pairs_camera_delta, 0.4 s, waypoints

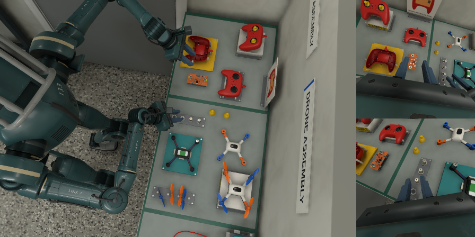R 1 -11 1256, 68 -2 73, 34 89 -30, 25. L 50 -234 1193, 62 35 70, -19 93 -30, 35. Base. Camera 1253, -1 -31 -95

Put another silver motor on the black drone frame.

R: position x=+16 y=+1 z=+22 rotation rx=-0.4 ry=+0.0 rz=+0.0 | L: position x=+0 y=+0 z=+0 | base forward=+0 left=+0 turn_left=+0.0
